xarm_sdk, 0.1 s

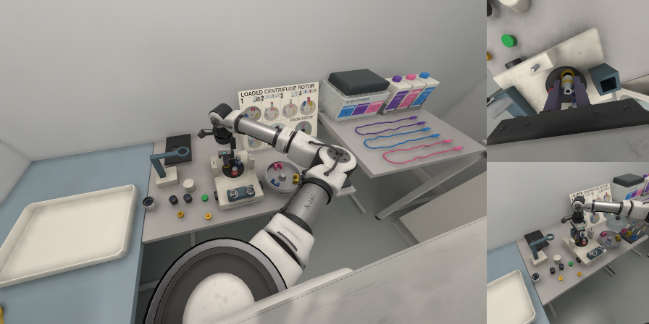R 720 -93 890, 0 1 -100, 98 -22 0, 22. Base. Head -17 50. Camera 243 -23 1449, 61 -19 -77, -30 -95 0
arm.set_servo_cartesian([720.1, -92.6, 889.9, 179.9, -0.7, 77.4])
arm.set_gripper_position(173)
base.move(0.0, 0.0, 0.0)
head.move(-17.3, 50.4)

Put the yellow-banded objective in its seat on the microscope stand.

arm.set_servo_cartesian([720.1, -92.5, 886.4, 179.9, -0.4, 77.4])
arm.set_gripper_position(0)
base.move(0.1, 0.0, 0.0)
head.move(-17.2, 50.4)
